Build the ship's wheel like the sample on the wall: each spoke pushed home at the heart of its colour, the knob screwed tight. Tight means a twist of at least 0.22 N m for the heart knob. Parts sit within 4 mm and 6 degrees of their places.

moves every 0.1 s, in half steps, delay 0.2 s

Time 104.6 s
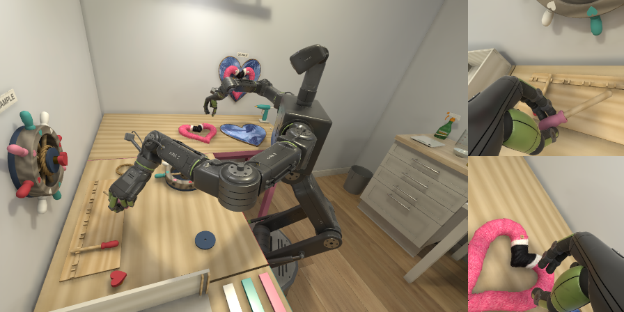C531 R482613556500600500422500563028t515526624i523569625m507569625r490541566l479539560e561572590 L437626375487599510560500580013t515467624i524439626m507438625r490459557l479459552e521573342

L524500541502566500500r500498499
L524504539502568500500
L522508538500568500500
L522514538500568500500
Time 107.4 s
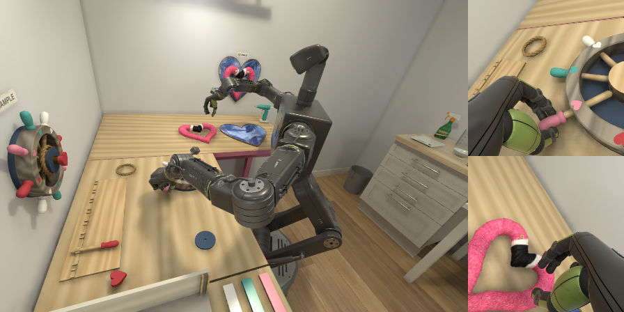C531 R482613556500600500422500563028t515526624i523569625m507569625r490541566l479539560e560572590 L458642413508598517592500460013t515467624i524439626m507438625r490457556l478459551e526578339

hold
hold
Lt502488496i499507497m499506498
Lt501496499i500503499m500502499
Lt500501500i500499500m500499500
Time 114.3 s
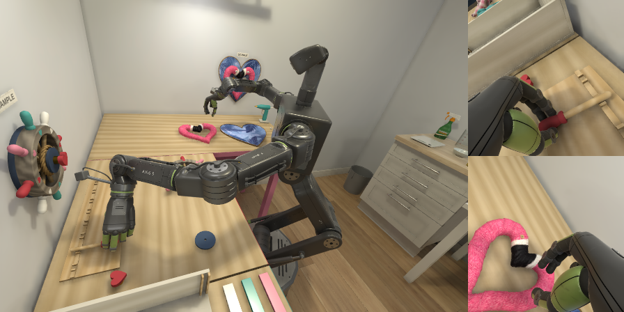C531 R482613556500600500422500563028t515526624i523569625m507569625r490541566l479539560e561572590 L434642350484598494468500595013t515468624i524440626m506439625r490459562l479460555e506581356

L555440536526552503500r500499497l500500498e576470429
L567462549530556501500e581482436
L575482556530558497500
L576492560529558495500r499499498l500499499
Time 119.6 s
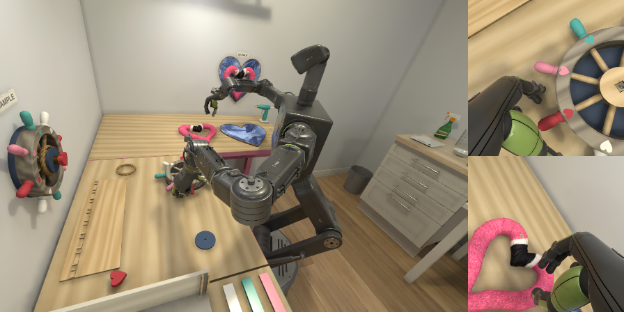C531 R483613556500600500422500563028t515526624i523569625m507569625r490541566l479539560e560572590 L481641415537586537582452531096t515512623i524390623m507403625r490460566l479461559e524578340

L487440489498500500500
L480412500495500506500m500507502
L467400513489502513500m500520506
L445416528484502516500m500521505e445468543
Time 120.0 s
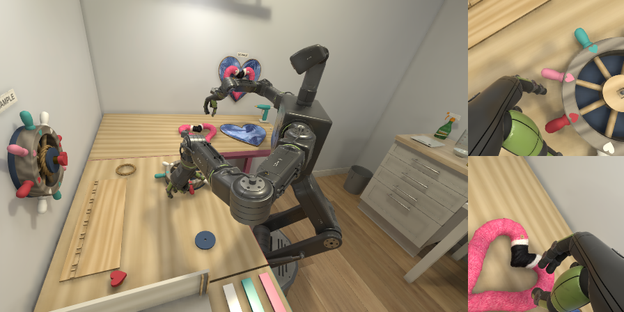C531 R482613556500600500422500563028t515526624i523569625m507569625r490541566l479539560e560572590 L478634413537586536582452531096t515512623i524395624m506371619r490460566l479461559e525576339

L419446540482502520500m500513503e429470561
L401472544480502520500
L395486545480504522500
L397494546482504522500
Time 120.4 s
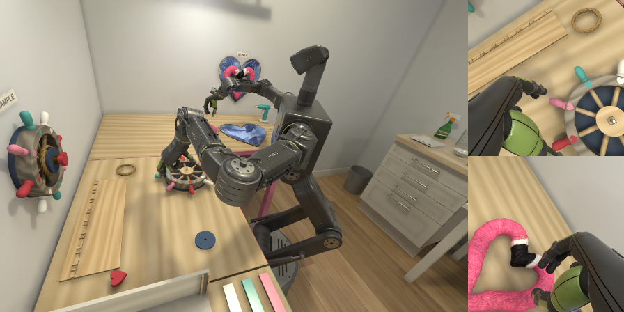C531 R482613556500600500422500563028t515526624i523569625m507569625r490541566l479539560e560573590 L463616419525594524588468535096t515512623i524395624m506394625r490460566l479461559e510569352

L397498546482502522500
L395500545482502522500e449492589
L395500545482502522500e454494594
L395502545486502519500e462502595
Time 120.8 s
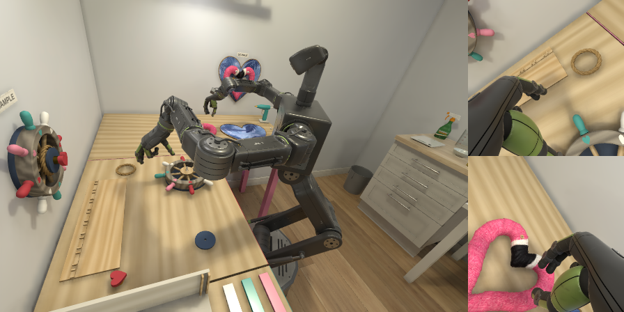C531 R482613556500600500422500563028t515526624i523569625m507569625r490541566l479539560e560573590 L442615427513599511592484536096t515512623i524395624m506395625r490460566l479461559e500568365

L395512543491502511500e467510603
L402530536e473522606
L419556530500500504500e482538597
L444572520e490544579
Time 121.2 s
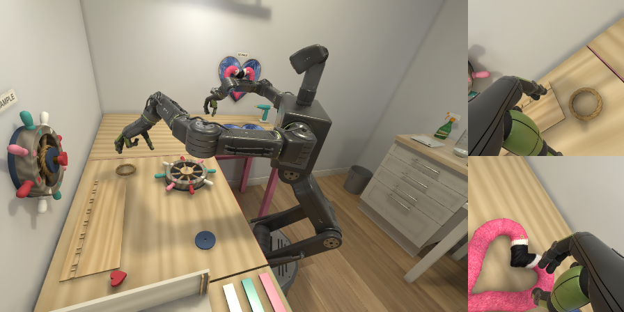C531 R482613556500600500422500563028t515526624i523569625m507569625r490541566l479539560e561572590 L418616437502600500593498536096t515512623i524395624m506395625r490460566l479461559e491567387

L473576507e495542548
L492556499
L500528496
hold
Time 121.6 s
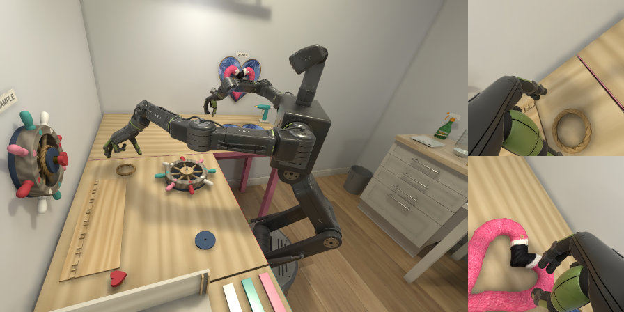C531 R482613556500600500422500563028t515526624i523569625m507569625r490541566l479539560e561572590 L405630443501600500593499536096t515511623i524395624m506395625r490460566l479461559e489575403

hold
hold
hold
hold
L503500494
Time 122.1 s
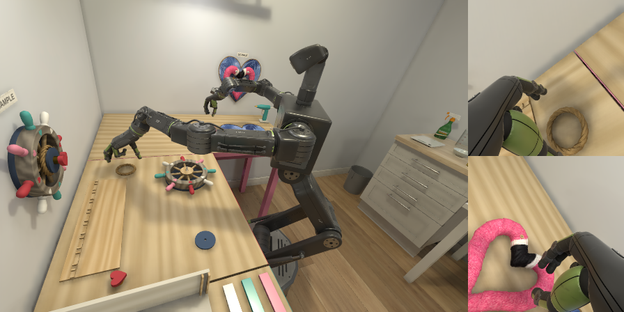C531 R482613556500600500422500563028t515526624i523569625m507569625r490541566l479539560e561572590 L404634443500600500593500536096t515512623i524395624m506395625r490460566l479461559e489577403

hold
hold
hold
L502518498500500502500
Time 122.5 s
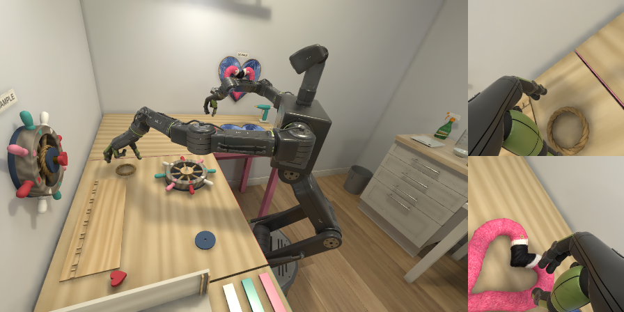C531 R482613556500600500422500563028t515526624i523569625m507569625r490541566l479539560e561572590 L404634442500600500593500536096t515511623i524395624m506395625r490460566l479461559e489577403

L502538498498500504500
L502552498
L500550498500500502500
L502538498
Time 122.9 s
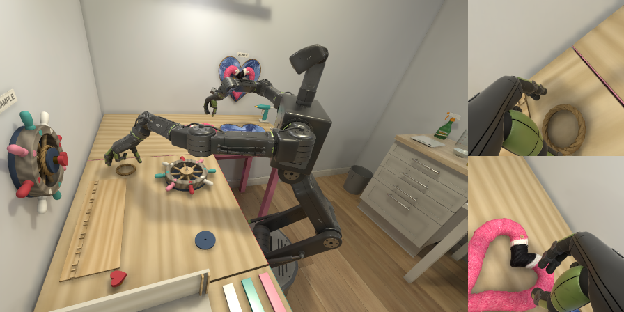C531 R482613556500600500422500563028t515526624i523569625m507569625r490541566l479539560e561572590 L404640442499600499593502536096t515511623i524395624m506395625r490460566l479461559e489580403

L502522496
L502508498
hold
hold
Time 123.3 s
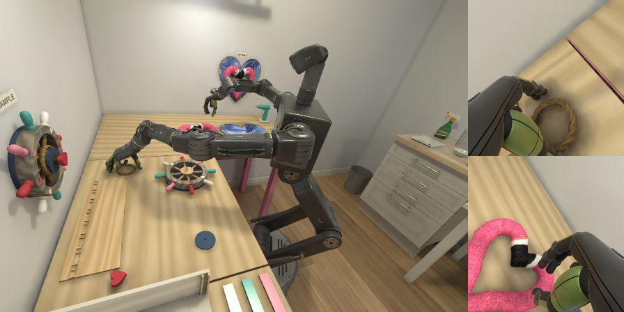C531 R482613556500600500422500563028t515526624i523569625m507569625r490541566l479539560e561572590 L404647442498600499593502536096t515512623i524395624m506395625r490460566l479461559e489584405

hold
Lt500495501i500507501m500505500
hold
Lt500497501i500507500
L502500496t501493501i500505500m500505500
Li500505500m500505500
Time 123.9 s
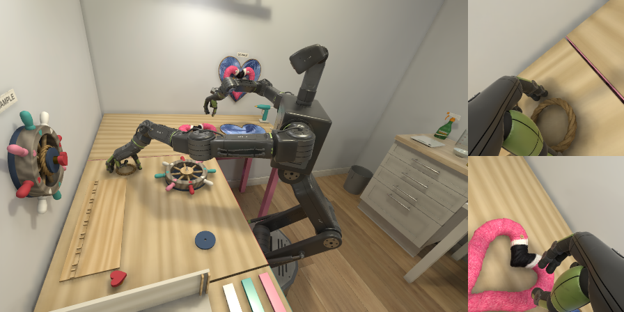C531 R482613556500600500422500563028t515526624i523569625m507569625r490541566l479539560e561572590 L404647442498600499593502535095t514509624i524401626m506397625r490460566l479461559e489585406

Li500506500m500505500
Lt500494500i500505500m500505500
Lt500494500i500505500m500505500
Lt500494500i500505500m500505500
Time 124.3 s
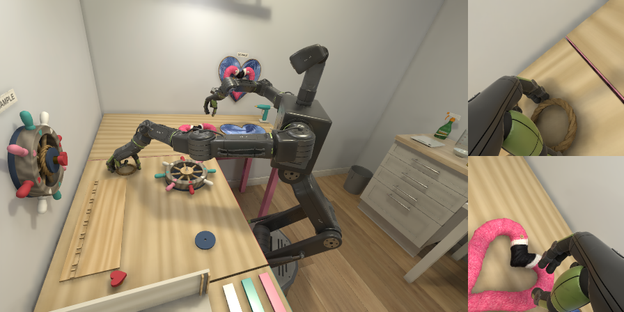C531 R482613556500600500422500563028t515526624i523569625m507569625r490541566l479539560e561572590 L404647442498600499594502535085t515506624i523408625m506403625r490460566l479461559e489585405

Lt500498500i500501500m500505500
Lt500499501m500505500
Lm500505500
Lm500505500
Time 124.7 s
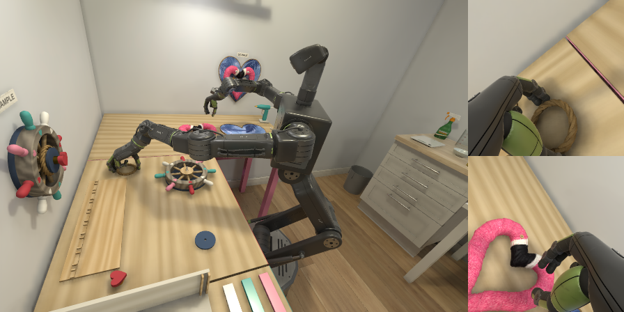C531 R482613556500600500422500563028t515526624i523569625m507569625r490541566l479539560e561572590 L404647442498600499593502535080t515504624i524410625m506407625r490460566l479461559e489585405

Lt500495500i500502500m500501500
Lt500490501i500504500m500502500r500500499l500500499
Lt500486501i500506500m500504500r500500497l501500497
L502496498t501485502m500506500
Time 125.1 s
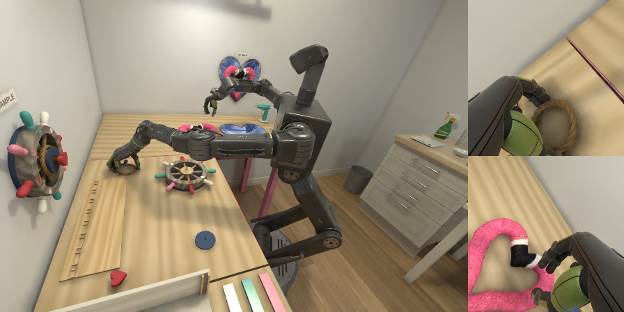C531 R482613556500600500422500563028t515526624i523569625m507569625r490541566l479539560e561572590 L404647442498600499593502536080t515505624i524410625m506410625r490460566l479461559e489585405

L502486498t501485502i499507501r500500497
L502464496m500507499r500500497l501499497
L504438496
L516414498r500500497e497452474
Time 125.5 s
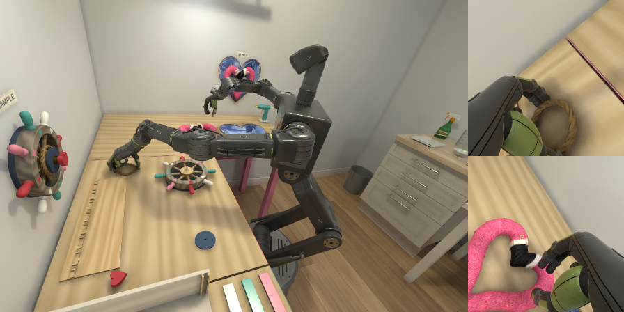C531 R482613556500600500422500563028t515526624i523569625m507569625r490541566l479539560e561572590 L404646442498600499593502535077t515502624i524410625m506410625r490460563l479461557e489584405

L536396500t500486501m501506500r500500497l500500498e498440460
L562400498500498498500e506444444
L595426498i500507500r500499497l500500498e511460431
L617456498502500498500e516474425
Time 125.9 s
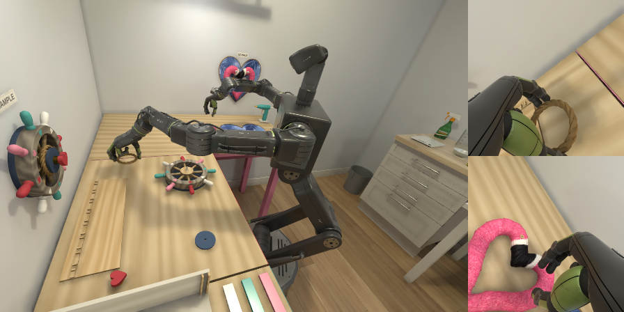C531 R482613556500600500422500563028t515526624i523569625m507569625r490541566l479539560e561572590 L408629442498600499593502535077t515503624i524411626m506410625r490460560l479460554e489574398

L627482497e517484435
L633496498500500496500m500507500r500499499l500499499e515492449
L635500498e514496459
L631508499500500496500
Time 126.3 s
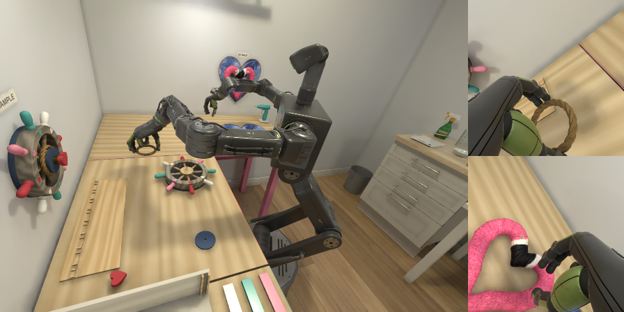C531 R482613556500600500422500563028t515526624i523569625m507569625r490541566l479539560e561572590 L431619442498600500593502536077t515502624i524410626m507410625r490459557l479460552e492568383

L629528499t501486501r499499499l500499499
L611538499
L583548498e498524498
L553540497e498518502
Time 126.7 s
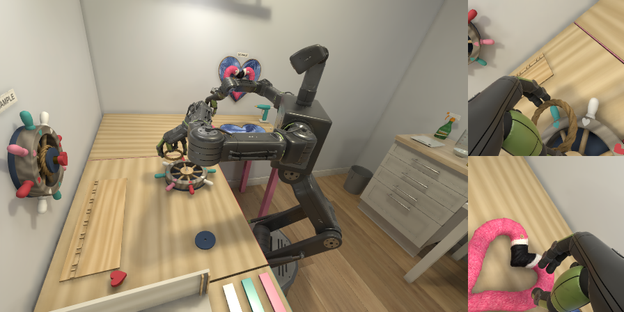C531 R482613556500600500422500563028t515526624i523569625m507569625r490541566l479539560e561572590 L459621442499600500593501536077t515503624i524410626m506410626r490458557l479459551e495569375

L524520498
hold
hold
hold
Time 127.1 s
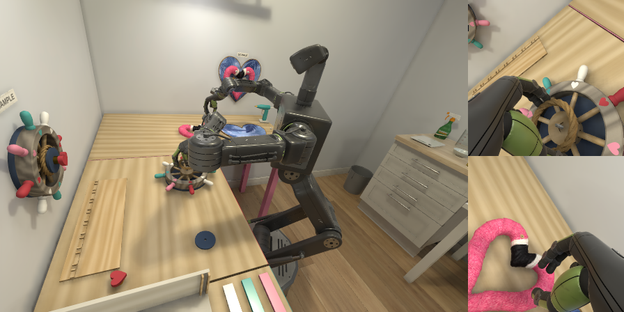C531 R482613556500600500422500563028t515526624i523569625m507569625r490541566l479539560e560572590 L472629442500600500593500536077t515503624i524410626m506410626r490458556l478458551e495573375

L498504498498500502500
L494514497
L496526496498500502500
L498534496
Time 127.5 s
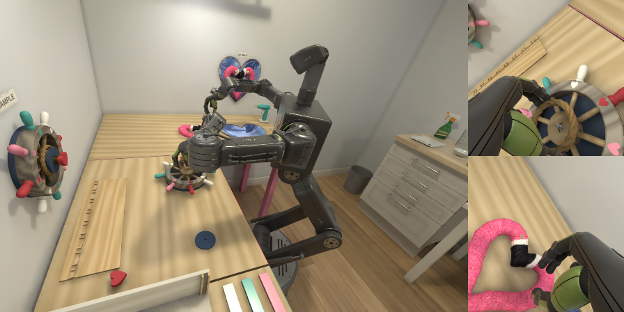C531 R482613556500600500422500563028t515526624i523569625m507569625r490541566l479539560e560572590 L471630442499600499593501536077t515503624i524410626m506410626r490458556l478458551e495573375

L500530498500500502500
L502522498
L502516498
L502512498
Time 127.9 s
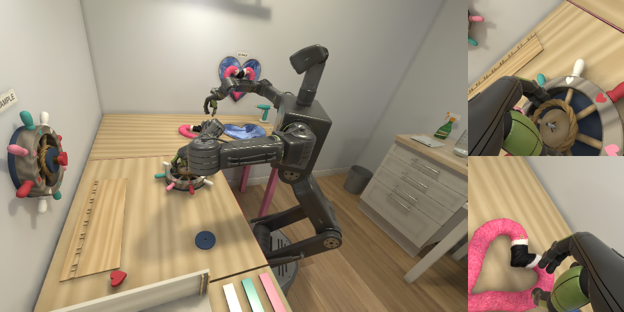C531 R482613556500600500422500563028t515526624i523569625m507569625r490541566l479539560e561572590 L470636442498600498593502536077t515503624i524410626m506410626r490458556l478458551e494576376

hold
hold
hold
hold
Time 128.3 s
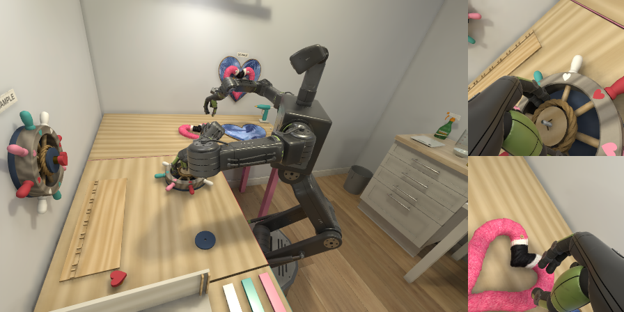C531 R482613556500600500422500563028t515526624i523569625m507569625r490541566l479539560e561572590 L470639442498600498593502536077t515503624i524410626m506410626r490458556l478458551e494578376

Lt502486501i499508500m499507499r500499500
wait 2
Lt500493501i499504500m500503500
Lt499500500i501500500m501500500r500501500
Lt499502500i500497500m501497500
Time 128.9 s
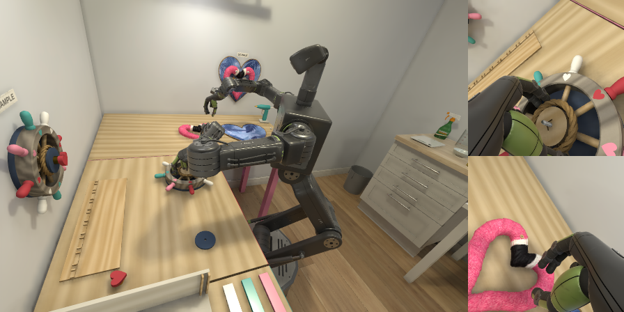C531 R482613556500600500422500563028t515526624i523569625m507569625r490541566l479539560e561572590 L470639442498600498593502536077t517503624i524411625m506411625r490457556l478458550e494578376

L500498498t499504500i500496500m500495500
Lt499507499i500488500m500487500r500501502l500501501
Lt500505499m500489500l500501503
Lt500501500i500493500m500493500r500501506l501502506
